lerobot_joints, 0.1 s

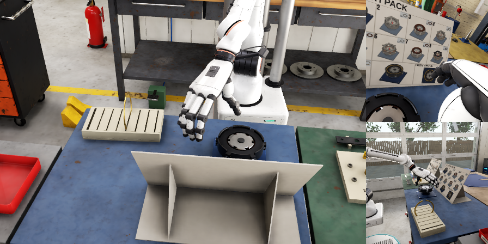R joints 16 -11 114 -19 38 23, 598 -144 121, 23 12 -97, 77 -63 10, 136, tips 22 -35 163, 30 167 164, 6 168 166, -18 169 160, -40 165 132. Torso joints 349. Base. Camera 1537 -221 850, -79 -3 -61, -4 100 1
{"j1.pos": 16.4, "j2.pos": -10.9, "j3.pos": 114.4, "j4.pos": -19.3, "j5.pos": 37.6, "j6.pos": 23.3, "grip.pos": 100, "thumb_x.pos": 21.8, "thumb_y.pos": -35.0, "thumb_z.pos": 163.4, "index_x.pos": 30.0, "index_y.pos": 167.2, "index_z.pos": 163.9, "middle_x.pos": 5.6, "middle_y.pos": 167.9, "middle_z.pos": 165.5, "ring_x.pos": -18.2, "ring_y.pos": 169.1, "ring_z.pos": 159.8, "little_x.pos": -39.9, "little_y.pos": 164.8, "little_z.pos": 132.5, "t1.pos": 348.7, "forward.pos": 0.0, "left.pos": 0.0, "turn_left.pos": 0.0}

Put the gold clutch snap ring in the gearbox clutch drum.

{"j1.pos": 22.1, "j2.pos": -10.8, "j3.pos": 112.4, "j4.pos": -19.7, "j5.pos": 39.6, "j6.pos": 13.0, "grip.pos": 100, "thumb_x.pos": 21.7, "thumb_y.pos": -35.0, "thumb_z.pos": 163.3, "index_x.pos": 29.9, "index_y.pos": 167.3, "index_z.pos": 163.9, "middle_x.pos": 5.7, "middle_y.pos": 168.0, "middle_z.pos": 165.4, "ring_x.pos": -18.2, "ring_y.pos": 169.2, "ring_z.pos": 159.7, "little_x.pos": -39.9, "little_y.pos": 165.0, "little_z.pos": 132.4, "t1.pos": 348.7, "forward.pos": 0.0, "left.pos": 0.0, "turn_left.pos": 0.0}
